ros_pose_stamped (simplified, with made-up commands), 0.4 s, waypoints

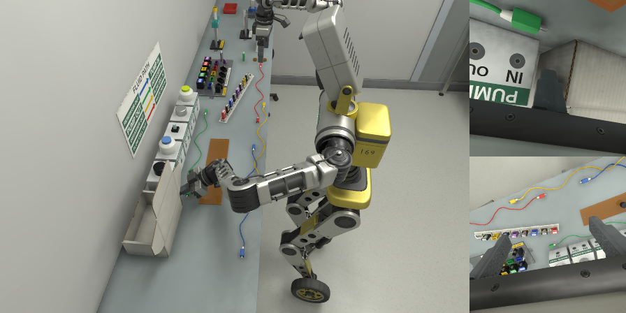R 359 -261 396, 0 0 -100, 0 100 0, 110. L 587 256 58, 80 34 -50, -39 92 0, 0. Base. Camera 168 928 1047, 18 -66 -72, -97 -24 -3
right_pose: {position: {x: 0.3592, y: -0.2610, z: 0.3959}, orientation: {x: 0.000, y: 1.000, z: 0.001, w: 0.000}}
right_gripper: {position: 0.1100}
left_pose: {position: {x: 0.5870, y: 0.2559, z: 0.0581}, orientation: {x: -0.170, y: 0.850, z: 0.100, w: 0.489}}
left_gripper: {position: 0.0000}
base: {forward: 0.0000, left: 0.0000, turn_left: 0.000}

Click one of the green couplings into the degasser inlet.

right_pose: {position: {x: 0.3590, y: -0.2610, z: 0.3958}, orientation: {x: 0.000, y: 1.000, z: 0.001, w: 0.000}}
left_pose: {position: {x: 0.5840, y: 0.2839, z: 0.0580}, orientation: {x: -0.170, y: 0.850, z: 0.100, w: 0.489}}
